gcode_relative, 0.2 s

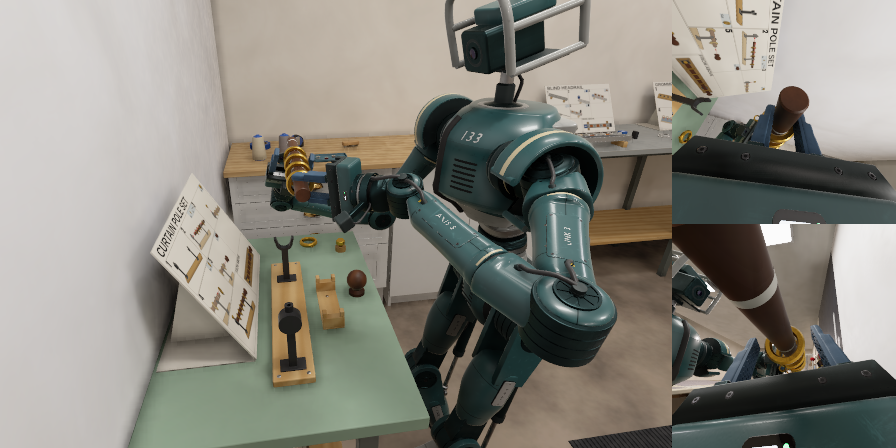R 470 -120 326, -16 65 75, 98 0 21, 72. L 471 93 331, 79 -60 -8, 10 0 99, 27. Base. Camera 518 833 605, -14 -89 -43, -99 16 -1

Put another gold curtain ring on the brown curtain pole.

T1 G91 G1 X0.1 Y-5.6 Z-3.3
T2 G91 G1 X0.0 Y0.0 Z0.0 A0.0 B0.0 C0.0 S0.0
